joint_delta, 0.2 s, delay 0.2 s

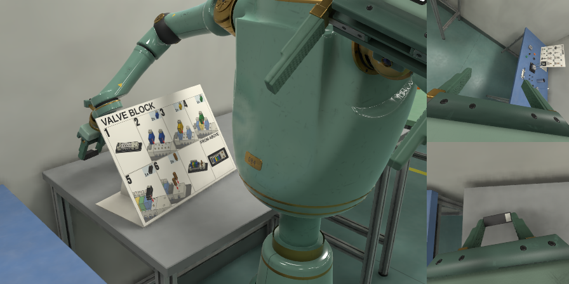R joints 36 79 -77 89 -157 59 89, 345 -612 71, 21 -45 -87, -90 -43 1, 57. L joints 0 75 47 134 120 -118 -78, 361 423 511, 72 2 -69, 36 -87 34, 110. Torso joints 494. Base. Camera 614 667 624, -45 -80 -38, -87 49 0

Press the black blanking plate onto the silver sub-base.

R538583535600539576427490 L500501499500500501500500 B500500500
